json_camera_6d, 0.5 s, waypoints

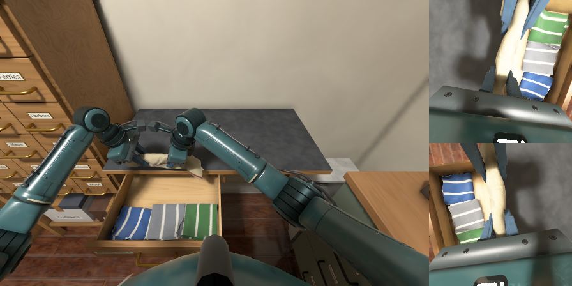R -148 61 589, -43 54 73, 0 -80 59, 19. L -235 56 592, 33 55 76, -1 81 -59, 23. Base. Head 0 42. Camera 1380, 0 -74 -67
{"right": {"position": [-0.148, 0.061, 0.589], "rotation": [-0.903, -0.253, -0.348, -0.003, -0.805, 0.593], "gripper": 0.019}, "left": {"position": [-0.235, 0.056, 0.592], "rotation": [0.942, -0.192, -0.275, -0.006, 0.811, -0.585], "gripper": 0.023}, "base": [0.000, 0.000, 0.000], "head": [0.001, 0.735]}

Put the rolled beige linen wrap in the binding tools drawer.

{"right": {"position": [-0.149, 0.098, 0.580], "rotation": [-0.898, -0.239, -0.369, -0.007, -0.831, 0.556], "gripper": 0.015}, "left": {"position": [-0.236, 0.094, 0.583], "rotation": [0.942, -0.181, -0.283, -0.005, 0.836, -0.549], "gripper": 0.019}, "base": [0.000, 0.000, 0.000], "head": [0.000, 0.735]}
